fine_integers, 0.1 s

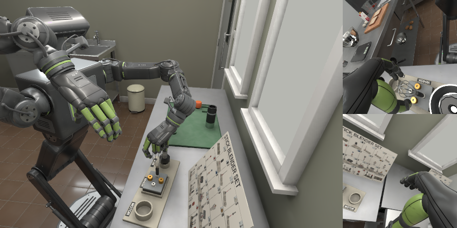R 392 -245 443, 0 0 -100, 100 0 0, 96, tips 15 -12 123, 21 106 124, 4 106 125, -13 107 122, -28 104 102. L 435 -4 184, 0 -1 -100, 61 79 -1, 52, tips 15 -14 125, 23 -80 125, 6 -80 125, -10 -41 65, -22 -40 57. Base. Camera 709 -552 721, -32 80 -51, 92 39 3
39212,-24483,44285,-22192,-22196,5,9600,1497,-1203,12307,2111,10564,12424,395,10632,12533,-1254,10667,12163,-2815,10435,10223,43486,-409,18441,10165,29659,-188,5173,1474,-1353,12466,2347,-8013,12528,615,-8038,12476,-997,-4051,6501,-2210,-3979,5725,0,0,0

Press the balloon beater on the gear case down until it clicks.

39181,-24500,44288,-22197,-22200,13,9600,1492,-1200,12307,2113,10562,12425,393,10631,12533,-1256,10666,12164,-2816,10434,10224,43504,-298,20210,10167,29724,-82,5209,1501,-1347,12415,2347,-8071,12530,666,-8038,12476,-997,-4028,6611,-2106,-3979,5905,-2,-1,0
